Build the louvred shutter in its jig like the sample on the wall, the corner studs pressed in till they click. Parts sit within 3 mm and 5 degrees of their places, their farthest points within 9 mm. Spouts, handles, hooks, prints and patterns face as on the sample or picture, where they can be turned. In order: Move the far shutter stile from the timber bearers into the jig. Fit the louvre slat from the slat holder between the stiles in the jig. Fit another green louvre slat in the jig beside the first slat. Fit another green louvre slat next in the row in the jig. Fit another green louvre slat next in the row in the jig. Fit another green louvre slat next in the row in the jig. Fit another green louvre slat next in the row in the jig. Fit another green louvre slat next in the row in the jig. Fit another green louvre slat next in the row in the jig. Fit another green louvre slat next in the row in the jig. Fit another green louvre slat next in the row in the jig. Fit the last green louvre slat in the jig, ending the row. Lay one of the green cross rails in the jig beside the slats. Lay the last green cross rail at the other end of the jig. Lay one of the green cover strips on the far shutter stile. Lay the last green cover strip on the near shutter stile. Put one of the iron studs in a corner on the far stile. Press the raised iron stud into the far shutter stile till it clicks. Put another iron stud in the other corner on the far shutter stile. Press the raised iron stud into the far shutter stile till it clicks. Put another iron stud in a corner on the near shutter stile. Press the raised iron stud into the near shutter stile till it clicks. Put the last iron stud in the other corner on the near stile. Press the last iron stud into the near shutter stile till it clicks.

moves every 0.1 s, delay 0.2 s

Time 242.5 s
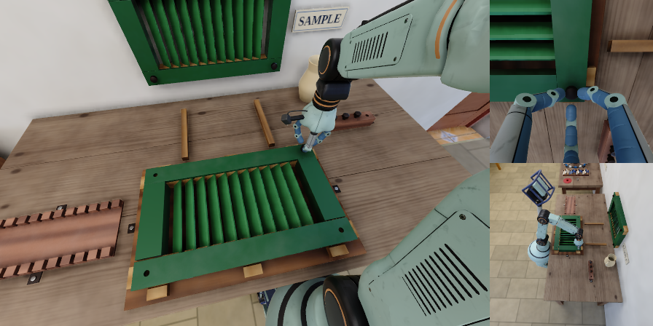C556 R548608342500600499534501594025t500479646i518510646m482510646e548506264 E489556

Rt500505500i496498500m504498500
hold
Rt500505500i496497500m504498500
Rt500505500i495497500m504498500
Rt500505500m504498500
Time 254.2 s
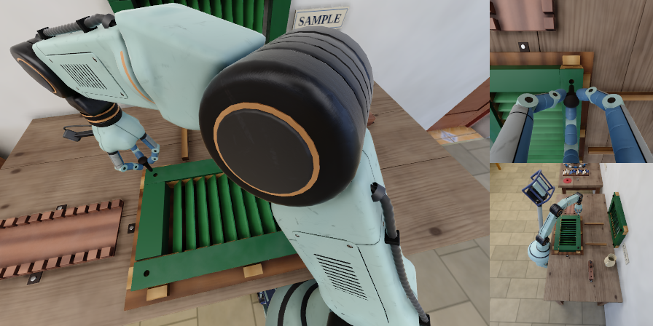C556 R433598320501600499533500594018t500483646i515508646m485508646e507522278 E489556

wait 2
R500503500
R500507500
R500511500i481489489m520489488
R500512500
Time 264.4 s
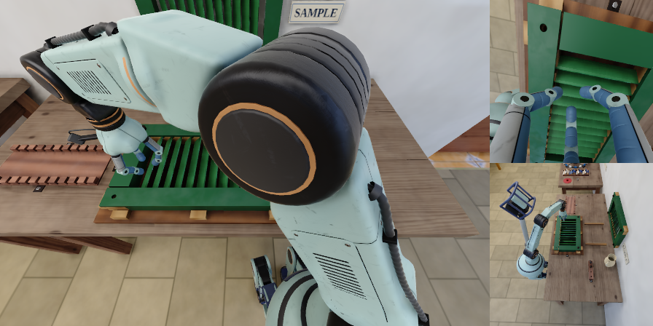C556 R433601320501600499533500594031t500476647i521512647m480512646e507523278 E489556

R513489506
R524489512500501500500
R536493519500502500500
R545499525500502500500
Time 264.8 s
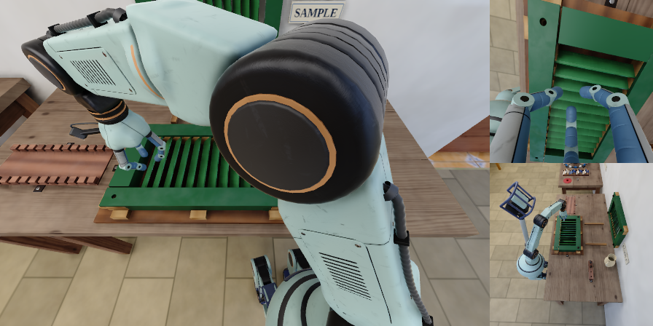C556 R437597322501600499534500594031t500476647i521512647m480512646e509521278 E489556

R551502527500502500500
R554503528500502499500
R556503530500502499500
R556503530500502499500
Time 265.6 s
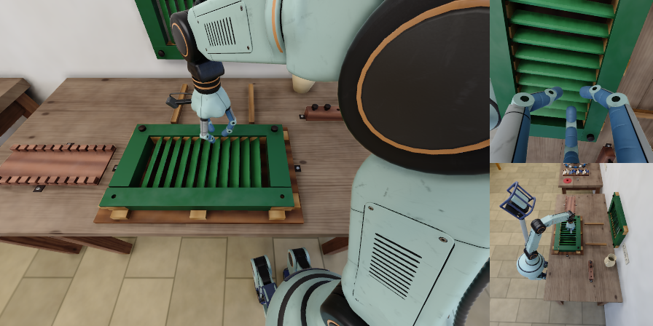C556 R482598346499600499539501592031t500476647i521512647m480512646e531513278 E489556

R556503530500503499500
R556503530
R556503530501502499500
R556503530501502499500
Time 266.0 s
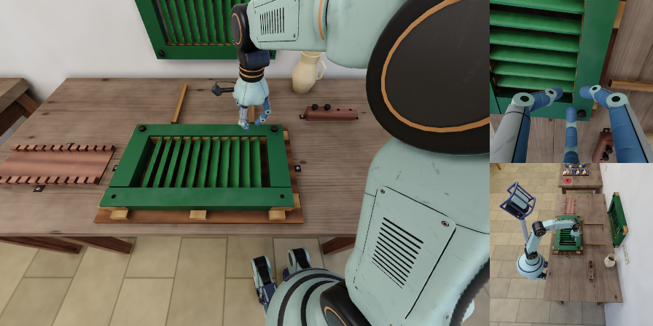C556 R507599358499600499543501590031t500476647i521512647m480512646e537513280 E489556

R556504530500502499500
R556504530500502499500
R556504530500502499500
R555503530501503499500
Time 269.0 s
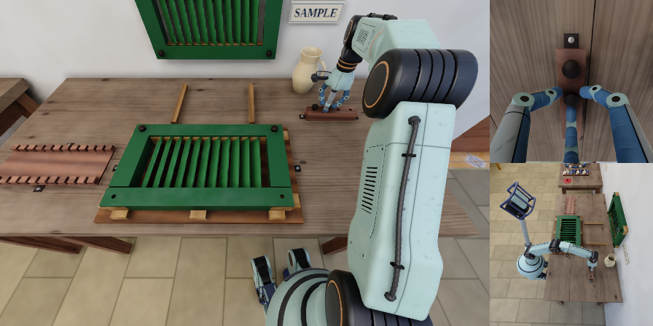C556 R583617398500600499551501586031t500476647i521512647m480512646e563541315 E489556

Rt500513500i489494500m510494500
hold
Rt500505499i496498499m503498499
Rt500504496i492495495m507496495
Rt500511493i484491489m516491490
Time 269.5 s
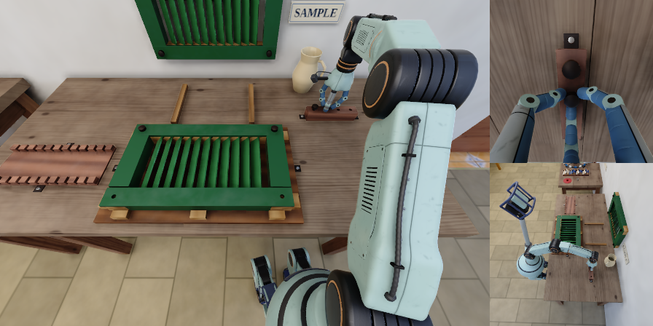C556 R583617398500600499551501586020t500483648i516509648m484509648e563541315 E489556

Rt500517490i478487485m522487486
R500497500t500516491i479488486m521488487
R500493500i480489487
R500489500t500515492
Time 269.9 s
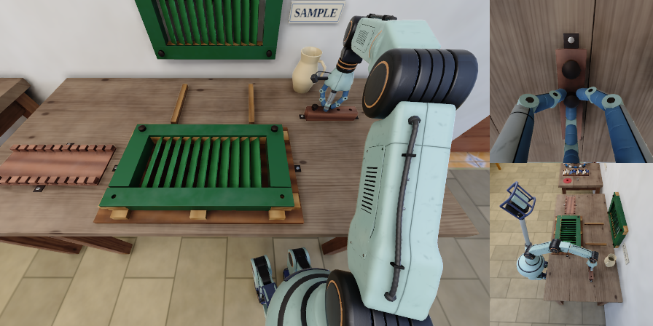C556 R583617398500600499551501586018t500483646i515508646m485509646e563541315 E489556

R500485500
R500483500
R500482500
R498480496
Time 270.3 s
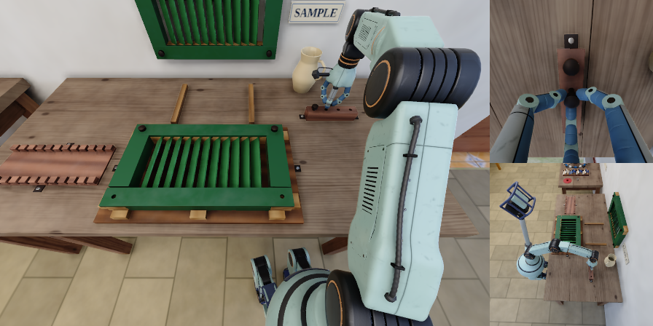C556 R583613398500600499551501586018t500484646i515508646m485509646e563540314 E489556

R493478489
R485480476
R477487462
R471491452
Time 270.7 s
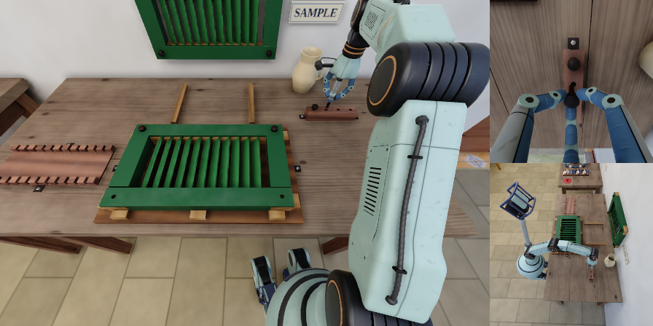C556 R582604396500600499551501586018t500484646i515508646m485509646e562536311 E489556

R468493447
R467494446
R467494445
R466494444
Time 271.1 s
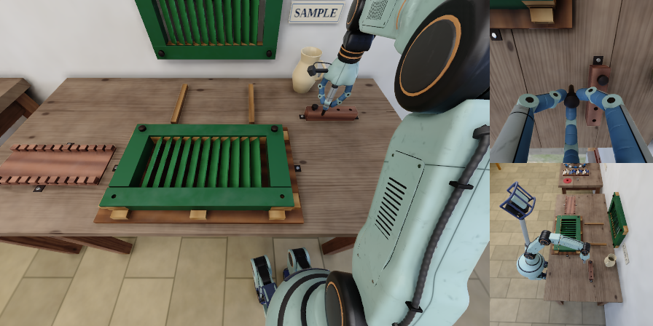C556 R570600376500600500551500586018t500484646i515508646m485509646e554519293 E489556

R466494445
R467494445
R467494446
R467494446
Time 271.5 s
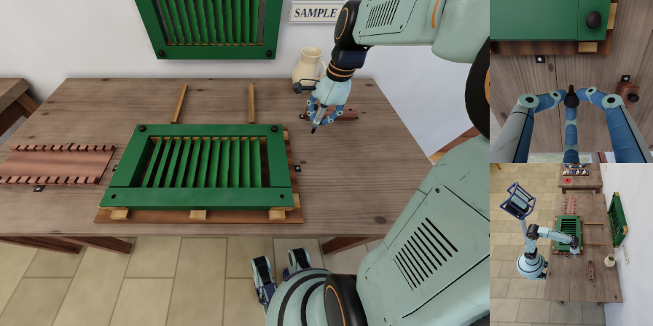C556 R555597352500600500551500586018t500484646i515508646m485509646e549507269 E489556

R467494446
R468494448
R471495453
R474496458
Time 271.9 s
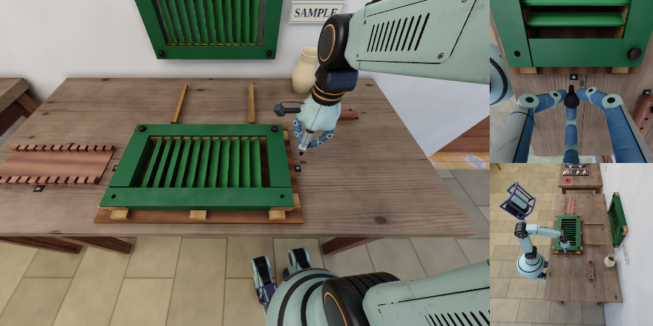C556 R540595328501600500551500586018t500484646i515508646m485509646e549503246 E489556

R479498465
R484502472
R490508479
R495510486
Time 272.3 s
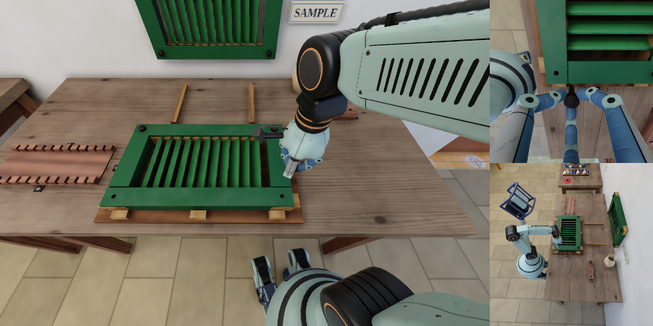C556 R529593310501600500551500586018t500484646i515508646m485509646e557503232 E489556

R499509493
R500506497
hold
hold
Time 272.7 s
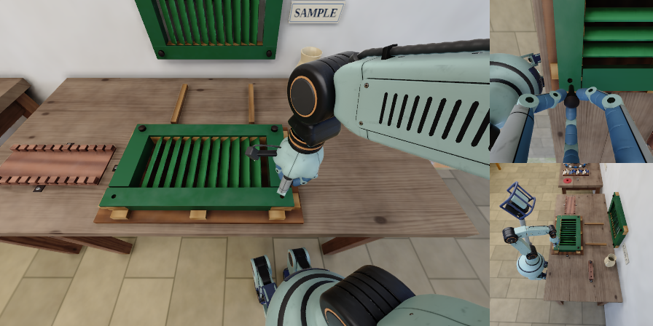C556 R526597303501600499551500586018t500484646i515508646m485509646e561504229 E489556

hold
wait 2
R500504500501500500500
R499508499
R499511498501500500500
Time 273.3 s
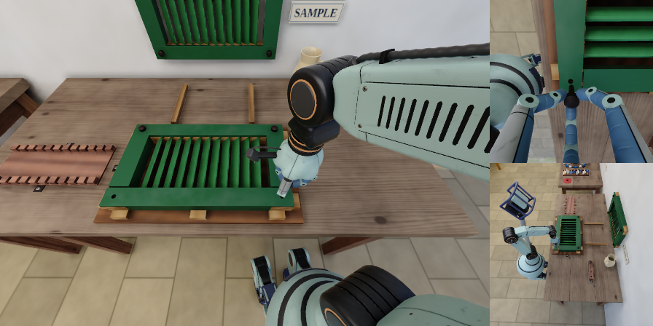C556 R526598302500600499551501586018t500484646i515508646m485509646e561504229 E489556

R500512499501500499500
R500510500
R500507500
R500505500
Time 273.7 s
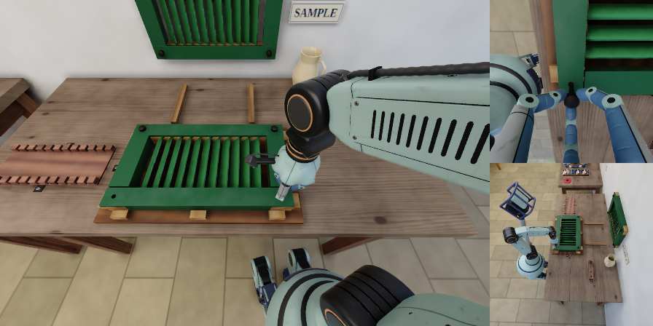C556 R526602302501600501551499586018t500484646i515508646m485509646e561504231 E489556

R500505500
R500506501
R500507501
R500509501
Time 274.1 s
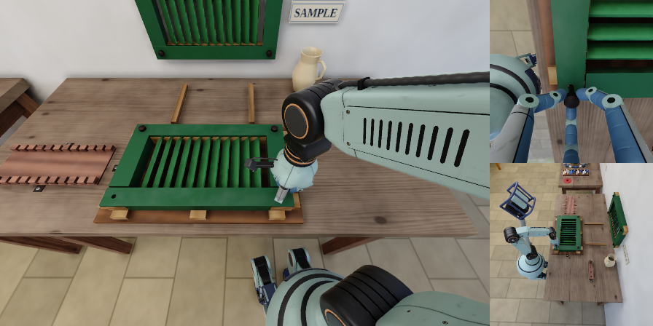C556 R526605302501600501551499586018t500484646i515508646m485509646e560503232 E489556

R500511500
R500512500
R500513500
R500512500
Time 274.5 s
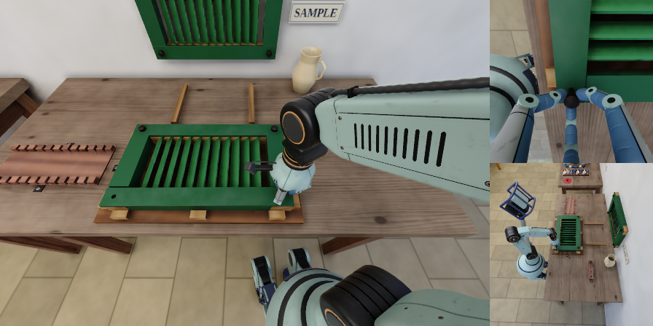C556 R526609302501600501551499586018t500484646i515508646m485508646e559503234 E489556

R500512499t500514493i480488488
R500509500t500515493
R500505500
hold
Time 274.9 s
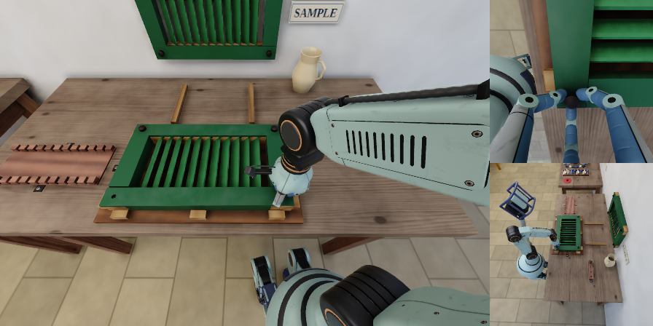C556 R526613302501600501551499586018t500484645i515508646m485508645e558503236 E489556

hold
R500502500t500512494i484492491m515491492
R500501500t500504499i494497498m505497498
R500501500t500499500i501500500m499500500
R500500500t500498500i502501500m498501500
hold
R500500500
R500497500
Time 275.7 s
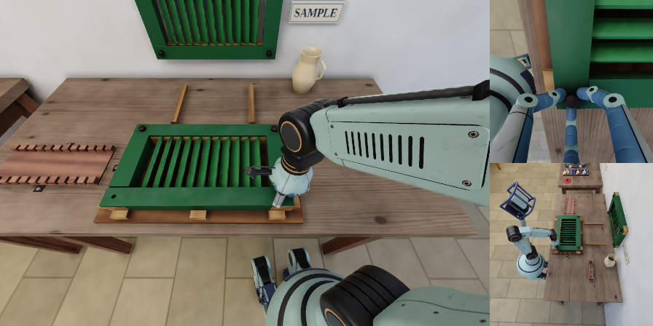C556 R526613302501600501551499586023t500481646i518509646m483510646e558503236 E489556

R500494500
R500490500499500501500
R500488500
R500491500t500499500
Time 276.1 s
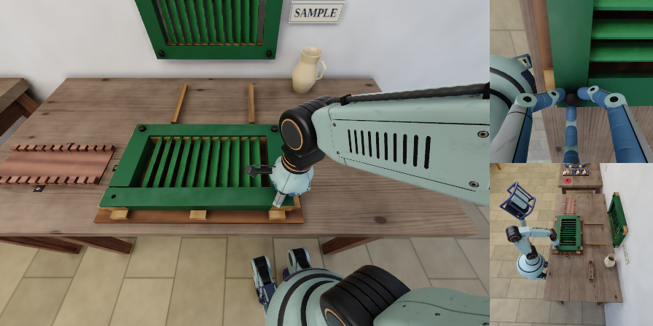C556 R526611302501600501551499586023t500481646i518509646m483510646e558503235 E489556

R500494500t500498500i501501500m499501500
Rm499501501
Rt500498501
Rm499501501
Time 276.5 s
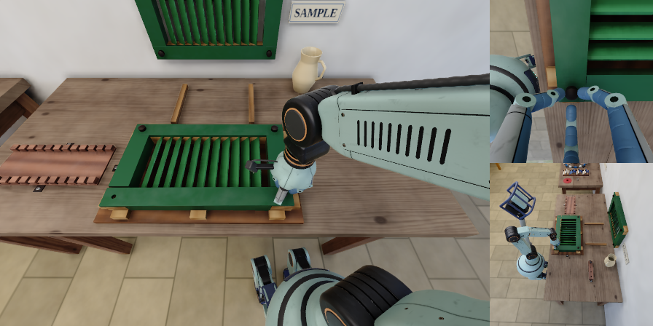C556 R526607302500600500551500586025t500480646i518510646m483510646e559503233 E489556

hold
Rt500505500i497499501m504497500
hold
Rt500505500i496498500m504497500
Rt500505500i495497500m505497500
Rt500505500i495497500m505498500
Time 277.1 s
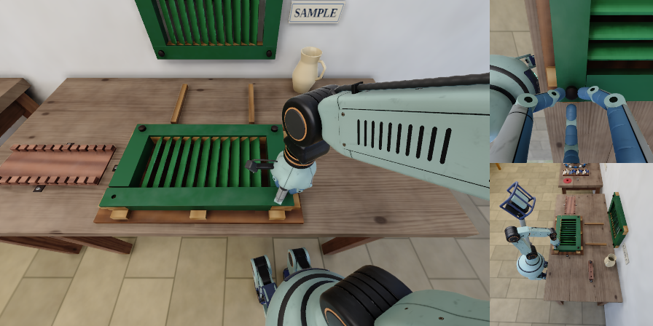C556 R526607302501600500551500586022t500482647i517510647m484509647e559503233 E489556

Rt500505500i495498500m505498500
Rt500505500i495497500m505497500
Rt500505500i495497500m505497500
Rt500505500i495497500m505497500
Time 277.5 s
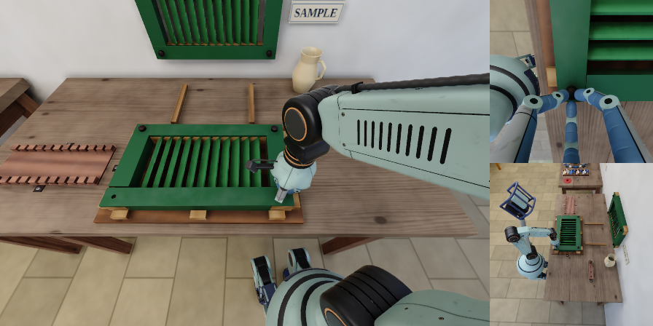C556 R526607302501600500551500586010t500488647i512507647m489506647e559503233 E489556

Rt500505500i495497500m505497500
Rt500504498i495497497m505497497
R500503500t500505497i494496496m507496496
R500506500t500506497i493496496
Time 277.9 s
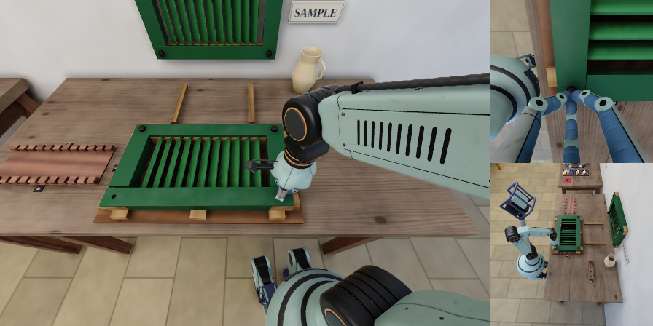C556 R526607302501600500551500586000t500492647i508504648m493504648e559503233 E489556

R500510500m507496497
R500514500
R500516500t500505498
R500516499
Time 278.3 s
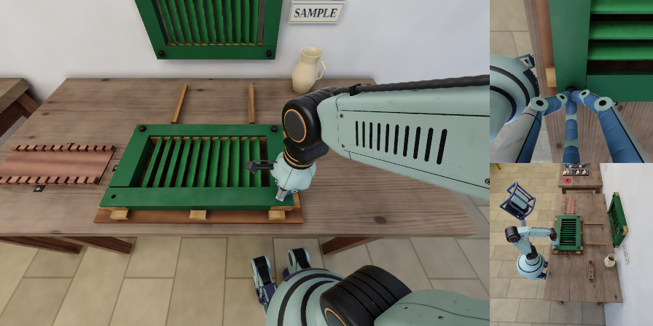C556 R526609303501600500551500586000t500493647i507504647m494504647e558503234 E489556

R499518499499500501500t500508496i491496495m510495495
R499520499
hold
hold
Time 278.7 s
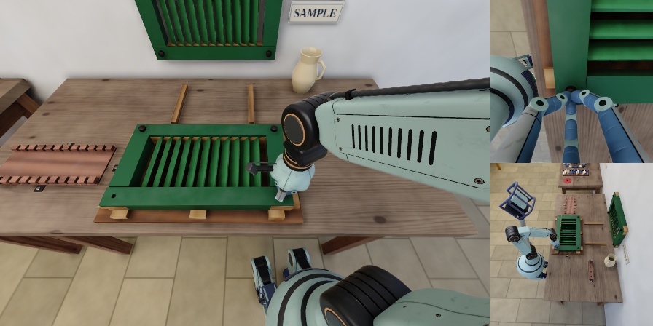C556 R526610303500600501551500586000t500493647i507503647m493503647e558503235 E489556

R499518499
R499515499
R499511499
R499508499
R499506499
R499505500
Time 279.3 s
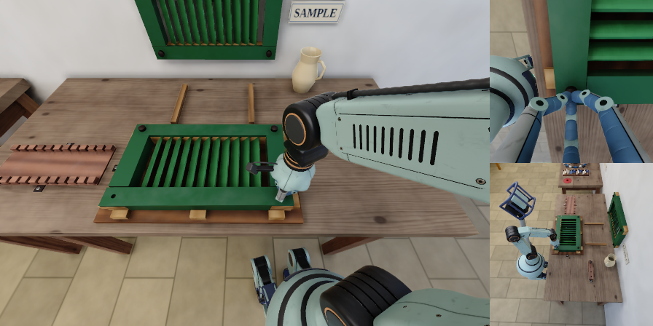C556 R526610303500600500551500586000t500493647i507504646m493504647e558503235 E489556

R499505500
hold
Rt500507497
hold
R499504499i491495496
R499500499t500501498i496498497m504498497
R499495501t500490499i506504499m494503499
R500485505t500483500i513507500m486507500
R502477512t500485500i513508500m486508500
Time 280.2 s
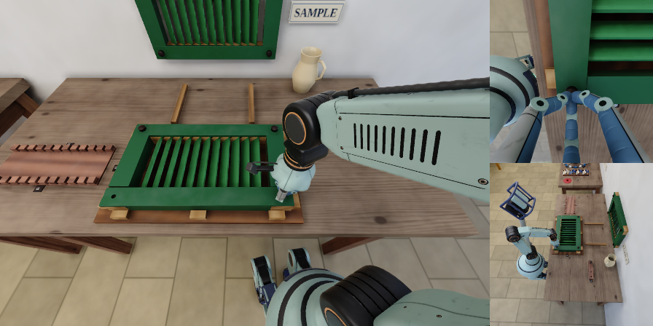C556 R526609302500600500551500586000t500493647i507504647m493504647e558503234 E489556

R509482527
R517491542
R523497553
R526500556
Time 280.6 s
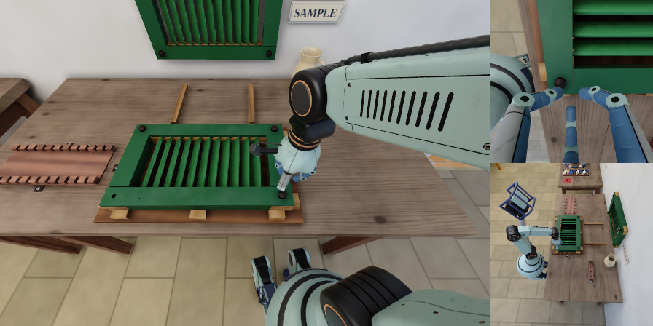C556 R528602311499600500551501586030t500477646i519512646m480511646e556503235 E489556

R527502556
R527502557501500499500
R527502557
R527502557
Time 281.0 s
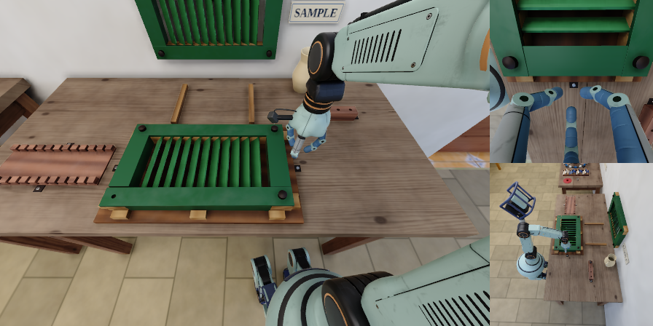C556 R540602335499600499552502586032t500476646i520512646m479512646e548504254 E489556

R527502557
R526502557
R526502557
R525502555
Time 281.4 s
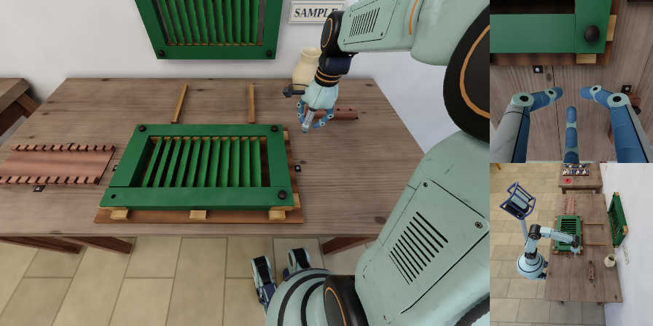C556 R552602360499600499551502586032t500476646i520512646m479512646e548510276 E489556

R524502551
R521502546
R518502540
R516502533
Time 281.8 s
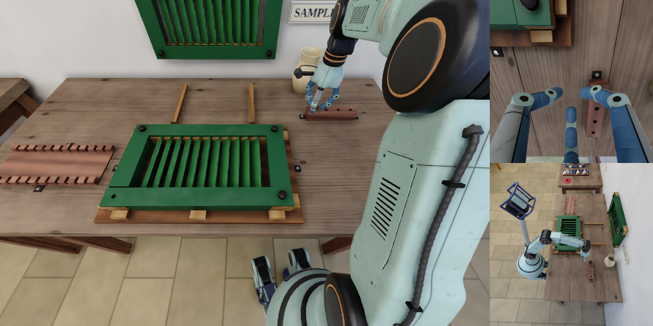C556 R563603383499600499552501586032t500476646i520512646m479512646e553521296 E489556

R512505525
R508508519
R504509510
R502507504
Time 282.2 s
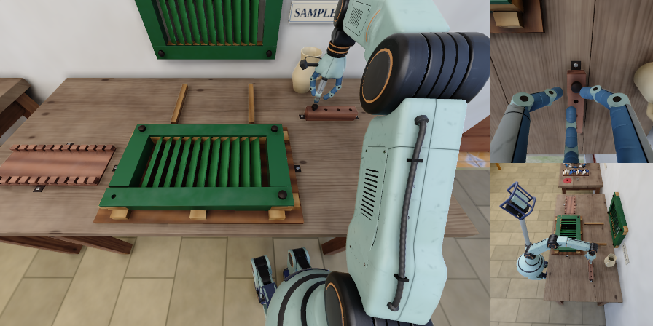C556 R570605396499600499551501586032t500476646i520512646m479512646e557534310 E489556

R500503501
hold
R500501500
hold
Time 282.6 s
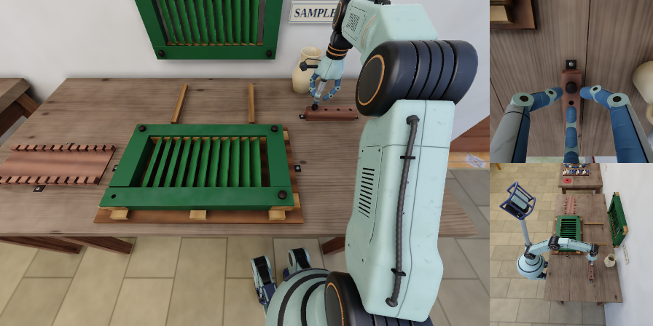C556 R571607398499600500551501586032t500476646i521512646m479512646e557537313 E489556

hold
hold
R500503500
R500507500
R500512500
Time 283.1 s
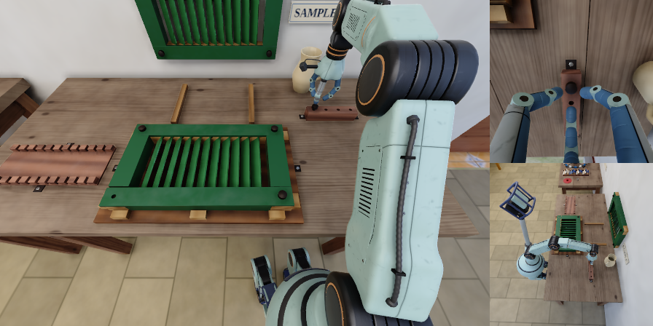C556 R571607398499600500551500586032t500476646i521512646m479512646e557537312 E489556

R500516500
R500517500
R500514500
R500510500
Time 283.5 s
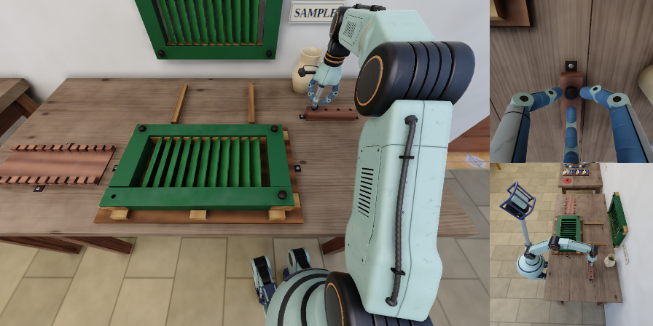C556 R571613398499600500551501586032t500476646i521512646m479512646e557538313 E489556

R500506500
R500503500
hold
hold
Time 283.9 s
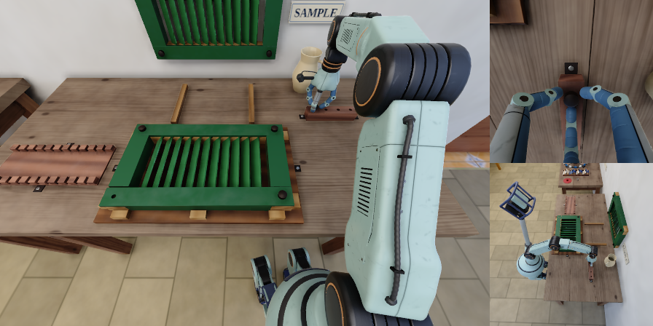C556 R571617398499600500551501586032t500476646i521512646m479512646e557538313 E489556

hold
Rt500511500i491494500m510494500
hold
Rt500510500i490494500m510494500
Rt500502498i496497497m505497497
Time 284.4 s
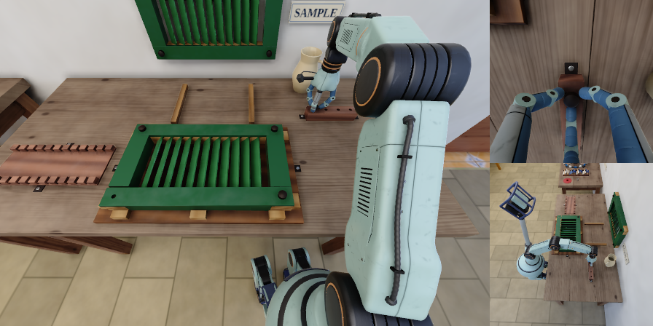C556 R571617398499600500551501586023t500482647i517510647m483510647e557538313 E489556

Rt500509494i488493492m513492491
Rt500515490i480489486m521488485
R500497500t500516491
R500493500m519489488
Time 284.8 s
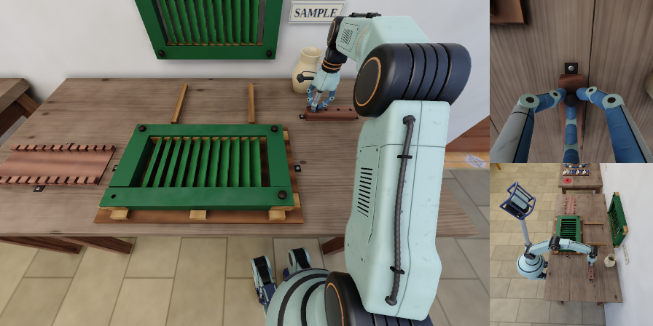C556 R571617398499600500551501586019t500483646i516508646m485509647e557538313 E489556

R500489500
R500486500
R500483499
R500482500
